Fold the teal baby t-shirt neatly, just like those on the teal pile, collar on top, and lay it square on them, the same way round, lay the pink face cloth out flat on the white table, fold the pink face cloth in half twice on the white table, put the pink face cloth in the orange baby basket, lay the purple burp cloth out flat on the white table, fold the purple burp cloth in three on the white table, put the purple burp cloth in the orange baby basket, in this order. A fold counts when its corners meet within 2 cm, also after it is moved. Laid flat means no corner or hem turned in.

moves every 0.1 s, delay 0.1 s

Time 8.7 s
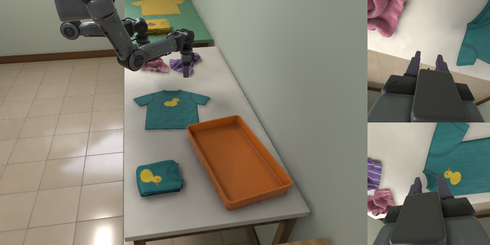C539 R504705605500600500506500400041e445645537 L443703634500600501528501404042e353648629

R506515492500506500500 L517514462499503499500
R504515493500505500500 L516516465499503500500
R503515495500504500500 L514517470
R503514496500504500500 L513516473500502500500
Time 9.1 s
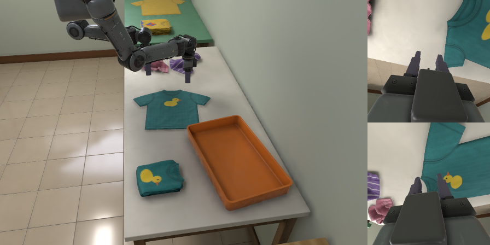C539 R506712602500600500497500400041e445645537 L451710617500600500524500403042e362650631

R503513496501504499500 L512515476500502500500
R502512497501503500500 L511514479499502500500
R500511497500503500500 L510513482
R501510498 L508512485500501499500
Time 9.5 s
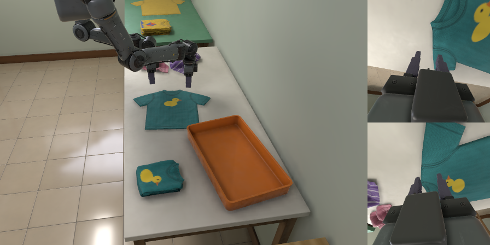C539 R508718600500600500491500400041e445645537 L456717606500600500522500402042e370651628

R501509498500502500500 L507511488500501499500
R500507499500502500500 L506509490500501500500
R500506499500502500500 L505508492500501500500
R500506499 L505507493500501500500
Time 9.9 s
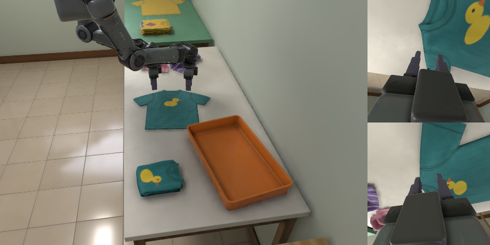C539 R508722599500600500488500401041e446644537 L459721600500600500520500402042e374651626

R500505500500501500500 L504505494
L502502497
hold
hold
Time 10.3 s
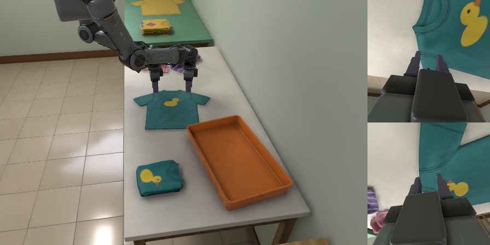C539 R508724599500600500486500401041e446644538 L461724598500600500519500402042e377651625

hold
R500502500 L500503500
R500505500 L500505500
R500507500 L500507500
R500509500 L500510500
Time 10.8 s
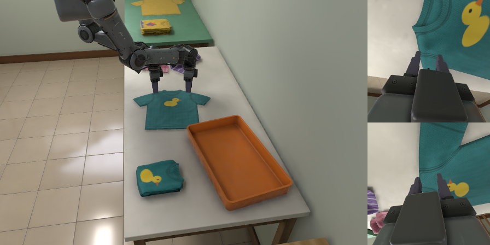C539 R508725599500600500486500401041e446644538 L461725598500600500519500402042e377651624

R500512500 L500512500
R500513500 L500513499
R500512500 L500512500
R500510500 L500510500
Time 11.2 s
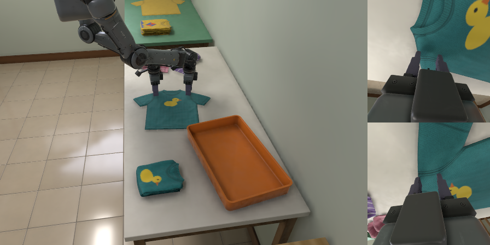C539 R508730599500600500486500401041e448643540 L461730598500600500519500402042e378651623

R500508500 L500508500
R501506500 L500506500
hold
hold
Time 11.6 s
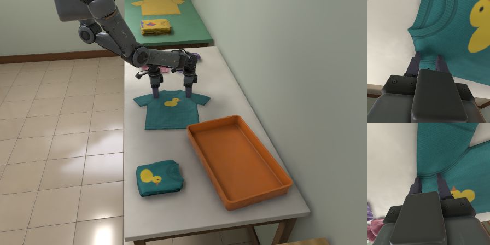C539 R508733599500600500486500401042e449642541 L461733598500600500519500402042e378651622

R500502500500500500497 L500503500500500500497
R500502500500500500496
R500502499500500500508
L500502501500500500496
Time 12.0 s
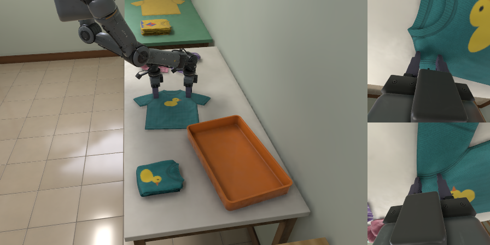C539 R508733599500600499486499401042e449642542 L461733598500600500519500402042e378651622

hold
R499502500501500500497 L499503501501500500497
hold
L499502501500500500497
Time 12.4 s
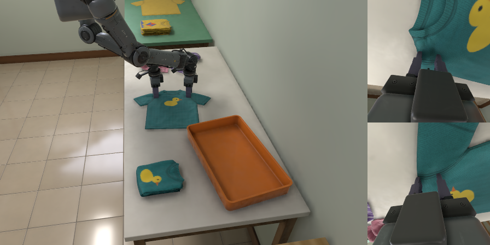C539 R508733599500600500486500401039e449642541 L461733598500600500519500402035e378651622

R499502499500500500497
L499503501501500500497
R499502500500500500497
L498502501500500500497
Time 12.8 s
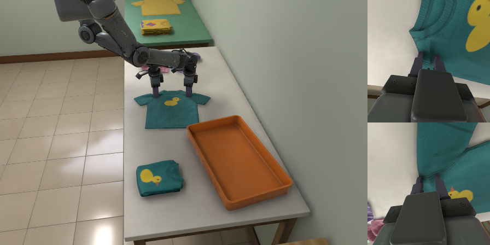C539 R508733599500600500486500401030e449642541 L461733598500600500519500402030e378651622

R499502500500500500497
L498503500501500501497
R499502500500500500497
L498503501500500500497
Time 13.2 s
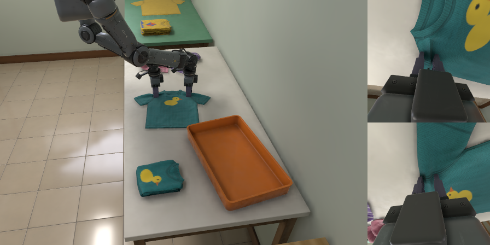C539 R508733599500600500486500401025e449642542 L461733597500600500519500402025e378651622

R499502499501500500497
L498503501500500501497
R499502499500500500497
L498503501501500500497
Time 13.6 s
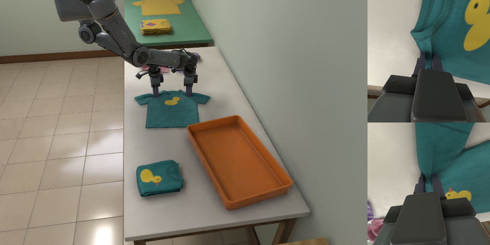C539 R508733599500600500486500401020e449642541 L461733597500600499519499402020e378651622

R499502500500500500497
L498503501500500501497
R499502500500500500497
L498503501500500500497
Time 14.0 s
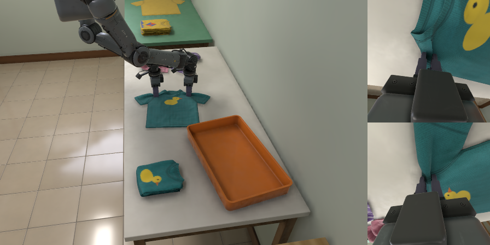C539 R508733599500600500486500401014e449642541 L461733598500600499519499402015e378651622

R499502500500500500497
L498503501501500501497
R499502499500500500497
L498503500500500500497
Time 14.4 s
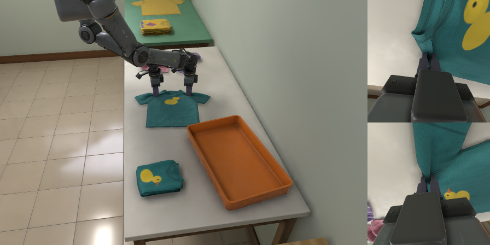C539 R508733600500600500486500401009e449642542 L461733598500600500519500402011e378651622

R499502499500500500497
hold
hold
hold
R499502499500500500497 L498503500500500501497
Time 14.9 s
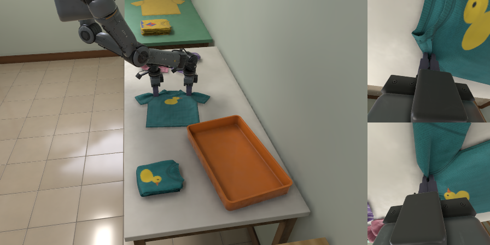C539 R508733600500600500486500401004e449642542 L461733598501600500519500402007e378651622

Le502500508
L498503500500500500497e503500515
Le504500515
Le506500513
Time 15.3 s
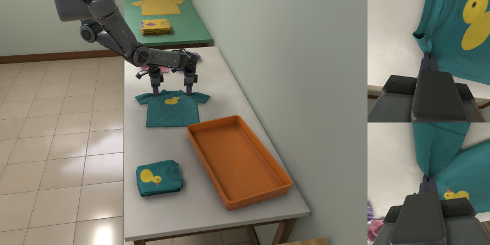C539 R508733600500600500486500401003e449642542 L461733598501600500519500402003e379651626

L498503500500500501500e508500512
Le509499512
Le510499512
Le512498513
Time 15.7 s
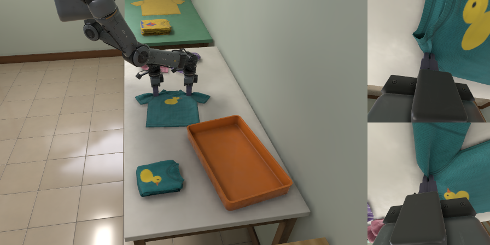C539 R508733600500600500486500401003e449642542 L462733598501600500519500402003e382651631

Le514498513
Le515497513
Le517496513
Le519495514
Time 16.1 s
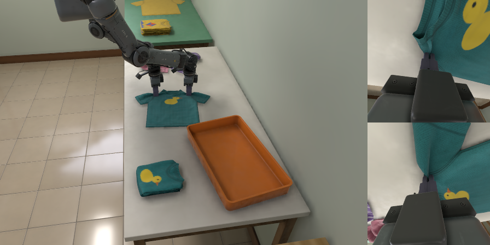C539 R508733600500600500486500401003e449642541 L462733598501600500519500402003e388650637

Le520494515
Le522493515
Le524491515
Le525490515
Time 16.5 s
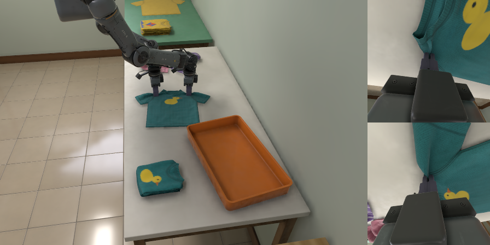C539 R508733600500600500486500401003e449642541 L462733598501600500519500402003e396648643

Le525488514
Le526487513
Le527485513
Le527484511
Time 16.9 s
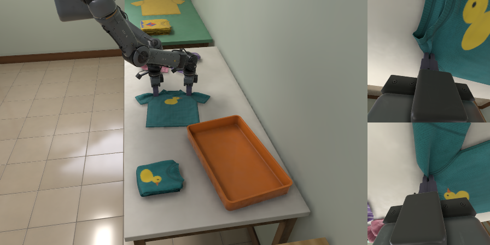C539 R508733600500600500486500401003e449642542 L461733598501600500519500402003e410641651

Le527483509
Le528482508
L498502500e523485505
R499500498 L498501500e511492502
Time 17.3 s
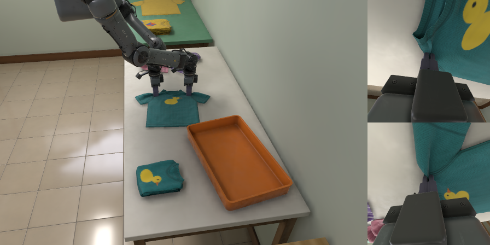C539 R508733600500600500486500401003e449642542 L461733598501600500519500402003e419635654

R499499498 L498500499e503498500
R499498498 L498498499
R500497499 L499497499
R501496500 L500497499
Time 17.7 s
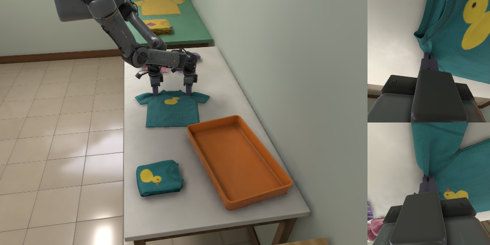C539 R508733599500600500486500401003e448642541 L461732597500600500519500402003e422633655

R501495499 L500496499
R500495498 L500495498
R500495498 L500495498
R500494499 L500494498
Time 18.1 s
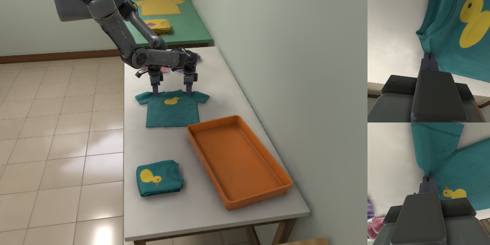C539 R508730598500600500486500401003e448643540 L461730597500600500519500402003e422633655

R500493499 L500492499
R500492498 L500491498
R501490497 L500491498
R501489497 L500490497
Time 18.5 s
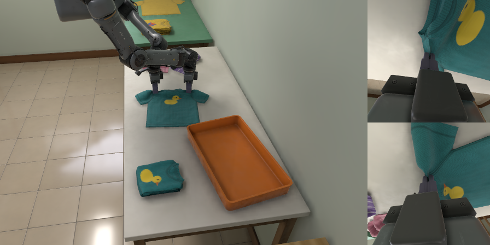C539 R508727598500600500486500401003e446644538 L461727596500600500519500402003e422633656

R501488496500501500500 L500488497e506496500
R501487495 L501486497500501500500e509493501
R502484495500502500500 L501484495500502500500e509494500
R501480494500503500500 L501481495500502501500
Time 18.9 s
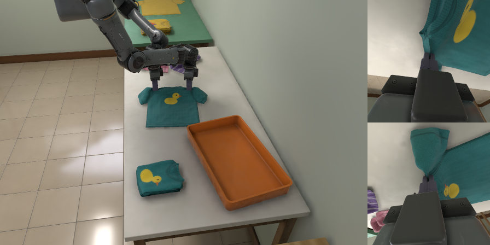C539 R508721596500600500485500401003e445645536 L462721595501600500518500402003e424631656

R501477492500503500500 L501477494500503501500
R502475490500503500500 L502474493500503500500e514489498
R503473488500503500500 L503473493501503500500e521481500
R503471488500503500500 L503471494501503500500e522480499
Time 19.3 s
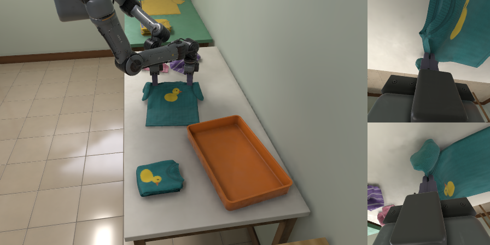C539 R509709591500600500480500402003e442647531 L462709591501600500513500401003e431625656

R503470488500503500500 L503470494500503501500e522479500
R503471488500503500500 L502470496500504501500e524472503
R504471489500506500500 L504471499500506500500e525467504
R505471489500509500500 L506471502500509500500e522466505
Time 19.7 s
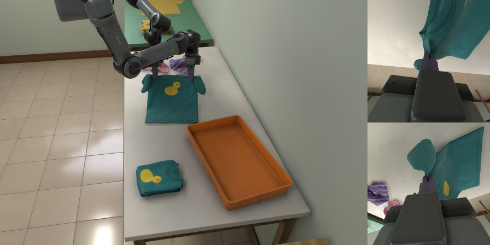C539 R510697587500600500476500403003e442648528 L463697590501600500508500400003e438617657

R507471489499512501500 L508470506500511501500e521463506
R510470490499513501500 L512470508500512501500e520459507
R513469491500513500500 L517470511500513501500e518456507
R514470491500513500500 L520470512500514501500e515454507
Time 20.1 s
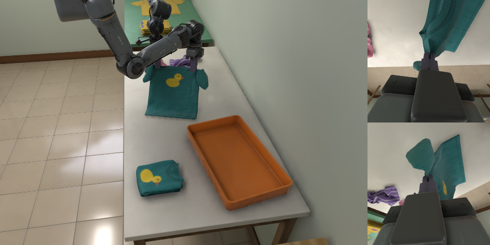C539 R514684582500600500459500409003e445647526 L468684592500600500491500400003e448601660

R514473491500513500500 L522472513500513500500e512453506
R515475493500513500500 L523475515500513500500e509455504
R514478493500513499500 L523478515500513500500e506457503
R513482494500514499500 L524481515501514499500e504466501
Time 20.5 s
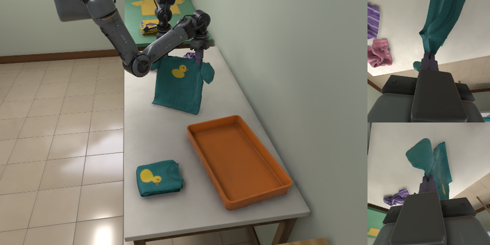C539 R520672578500600500441500419003e452645526 L478672599500600500471500404003e453580662

R513484494501516498500e507497504 L526484515501516498500e501476501
R513486494501517498500e502498506 L529486516501517498500e500482502
R513487496501517497500e503497503 L531486518501517497500
R513488496501516496500 L532488517502516497500
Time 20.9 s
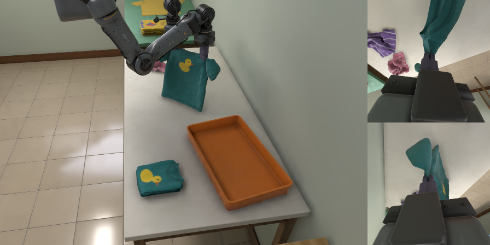C539 R526665576503600501423503436003e455644527 L490665605503600501449502414003e454568663

R512490496501516497500 L532490517502516497500
R511492496501516497500 L531493515501516497500
R510494499502515497500 L530494514501515497500
R509497500502514497500 L527496512502514497500
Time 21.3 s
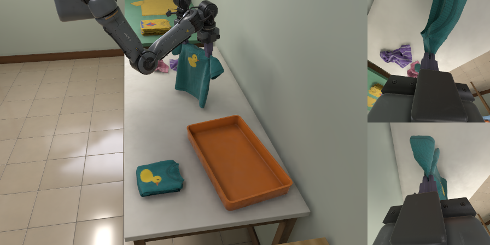C539 R531660574508600502410508456003e459642526 L504661613508600501430507429003e454563663

R509499500501512497500 L524498510502512497500
R508499500501509498500 L521500508502510497500
R507500501502508498500 L520500507502508498500
R507501501502508498500 L519500507502507498500
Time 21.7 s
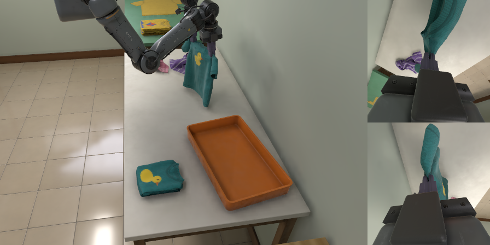C539 R535660575512599502405512472003e462641525 L514660617512599502419511443003e455562660

R506500501501507498500 L517500507501507498500
R506500502501506498500 L516500506501507498500
R505501502501506498500 L515500505501506498500
R505501501501506498500 L514500505502506498500
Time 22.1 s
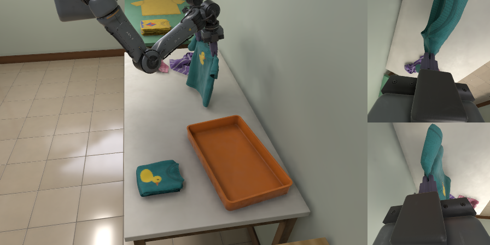C539 R538660575515599503403516482003e463641524 L522660620515599503414514452003e457562657

R505500501501505499500 L512501504502505499500
R504500501501505499500 L511501504501505499500
R504500501501505499500 L510501503501505499500
R503501501501504499500 L509501503501504499500
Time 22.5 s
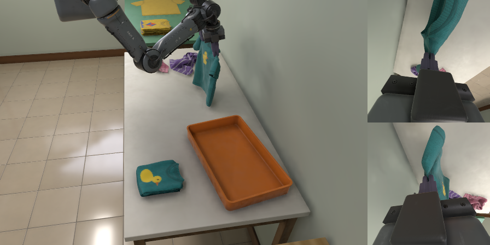C539 R539660576517598503402518491003e464640524 L528660621517598503410517459003e458562655

R503501500501504499500 L509501502501504498500
R503501500501504499500 L508500502501504498500
R503501501500504499500 L507500503501503499500
R502501501500503499500 L507501502501503499500
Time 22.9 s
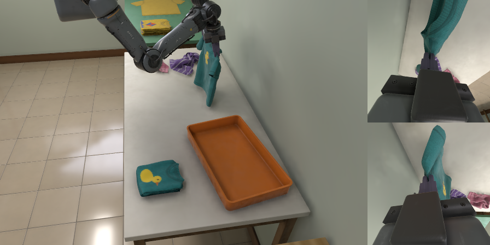C539 R541661576519598503402519497003e464640524 L531661622519598503409519465003e458563653

R502501501501503499500 L507501501500503499500
R502501501501503499500 L506501501500503500500
R502501501500502499500 L505501501501502500500
hold
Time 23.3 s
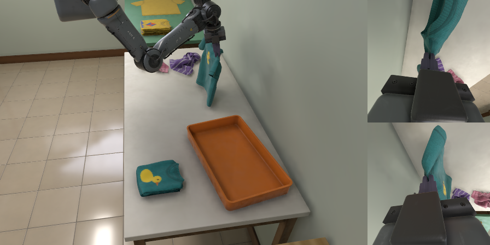C539 R542661577520598503402520501003e464640524 L534661623520598503407520468003e459564651

R500500500500501500500
hold
L500500501
hold
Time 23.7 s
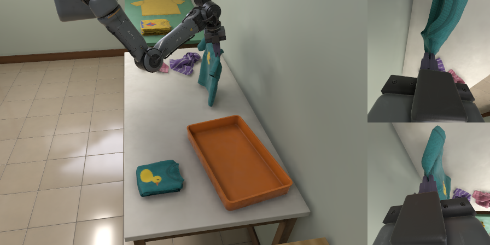C539 R542661577521598503402520502003e465639524 L534661623520598503407520469003e459564650

hold
L500500501
hold
hold
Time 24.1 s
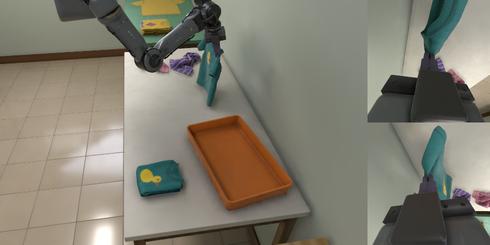C539 R542661577521598503402520502003e465639524 L534661623520598503407520469003e459564650

hold
hold
hold
hold
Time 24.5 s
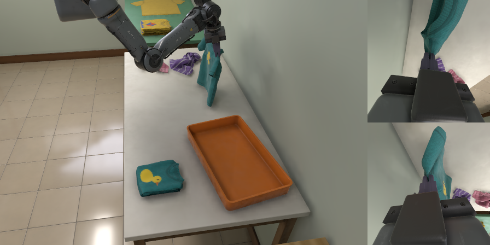C539 R542661577521598503402520502003e465639524 L534661623520598503407520469003e459564650

hold
hold
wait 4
R498500499 L498501500
R496501499500500499500 L495501500500501499500
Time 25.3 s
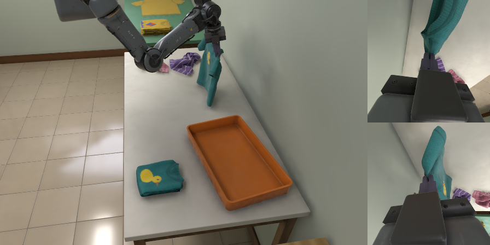C539 R542661577521598503402520502003e465639524 L534661623520598503407520469003e459564650

R494502499 L494502499
R494502499 L494502499500500499500
R494502498500500499500 L494502499
R493503499 L493503499500500499500
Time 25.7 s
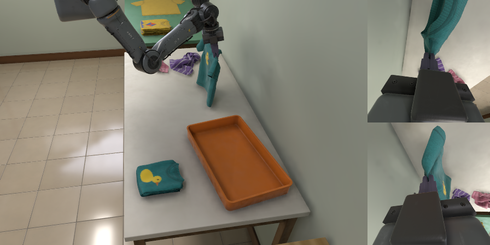C539 R539662576522598503402522502003e463641522 L532662623522598503407522469003e458564654

R492504499500500499500 L492504499
R491504498 L491504498501500499500
R490506498500501499500 L490505498
R488507498501501498500 L488507498500500499500
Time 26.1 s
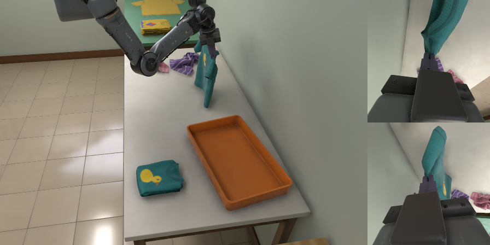C539 R536663576523597503403523501003e461642520 L529663622523597504408523469003e457564656

R486508498 L486508498500500498500
R485509498500500498500 L485510498500500498500
R484511497500500497500 L484512498501501497500e496502509
R482514496500500497500 L482514498501500496500e496502509
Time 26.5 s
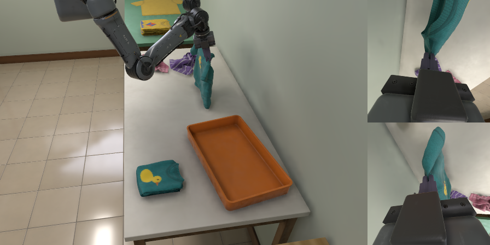C539 R530667575526597504403526502003e456645515 L523667621525597504408525469003e455565661

R479518496501500496500 L479517497501500496500
R478521497501500495500 L477520497501500496500
R476524496501500495500 L476523496501500496500
R475526496501500495500 L475526496501500495500
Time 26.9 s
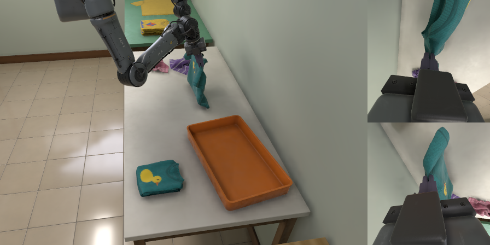C539 R521675574532595505405531502003e449647506 L514675620531595505410531469003e453568665

R473526495501500495500 L473527496501500494500
R472527495501500495500 L472528496501501494500
R472528495501500494500 L472528495501500494500
R472529496501500494500 L472529496501500494500e491528507
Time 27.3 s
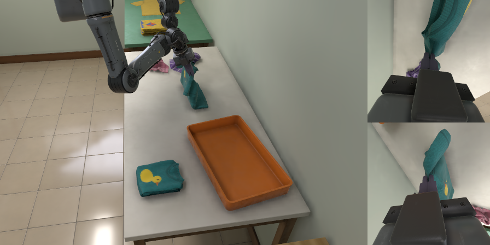C539 R509686572539592506408539503003e442647494 L502687618539592506413539470003e451576668

R472529496501500494500 L472529496501500494500e488532508
R471530496501500494500 L471530496501500494500e484536509
R472529495501500494500e516491488 L471529496501500494500e483534508
R472528495501500495500e513494496 L472528496501500494500e483532506
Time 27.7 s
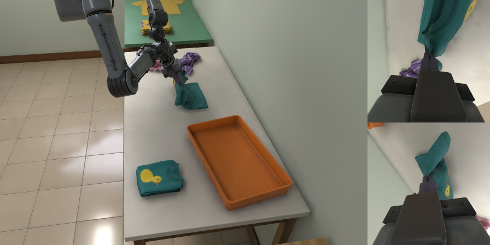C539 R495701569548587508413548503003e447642482 L488701616548587508417548471003e444594672

R474527495500500495500 L474526496501500494500e482530505
R475525496500500494500 L475525496501501494500e484526502
R475524496501500494500 L476524496501501494500e488522498
R477522497501500495500 L477523496501500495500e493519493
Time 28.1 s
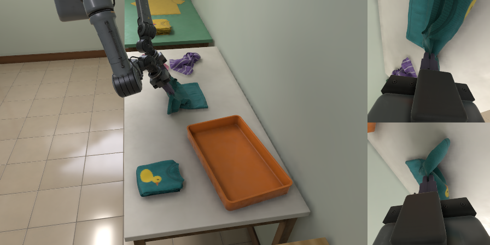C539 R485712568555583508416555504003e449642483 L477712614555583509421555472003e438603673

R478521496500500495500 L479521496500500495500e497516489
R480518497501500495500 L481518497500500495500e499514487
R482515497501501496500 L483515498501500495500e499513487
R485512497500501497500 L486512498501500496500e496515490
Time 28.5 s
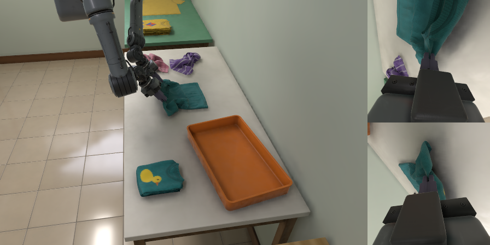C539 R475721566561578510421561504003e443645487 L468721613561579509425560472003e436611669

R488510498500500497500 L488509498500500497500e490516495
R489508499 L489508499500500498500e486516499
R491507498500500499500 L490507499e487515499
R492506498500500499500 L492506498500500498500e490513498
